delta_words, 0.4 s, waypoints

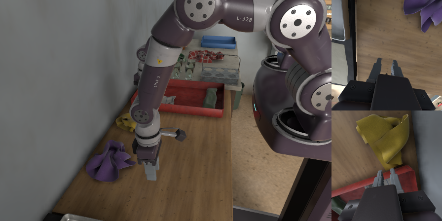R -106 552 949, -8 100 0, -93 -7 36, 22. L -47 535 486, 5 100 -1, 17 0 99, 31. Base. Camera 1419, -1 55 84, 100 2 0

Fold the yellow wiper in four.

R right 2 down 5 tipaway 1 ccw 7 tipright 1 L right 0 B500500500
